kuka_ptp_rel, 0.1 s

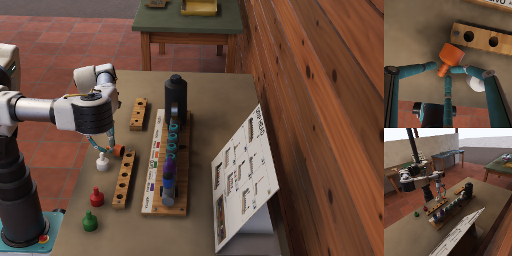R joints 103 19 -101 120 -99 86 32, 387 18 27, 19 -7 -98, -34 -94 0, 27, tips 0 -33 199, 11 6 199, -11 7 199. Torso joints 265. Base. Camera 695 -1285 1024, 0 83 -56, 100 1 2

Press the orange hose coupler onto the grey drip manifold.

GRIP(14.9)
SET_thumb({thumb_x 0.0, thumb_y 1.1, thumb_z 0.6})
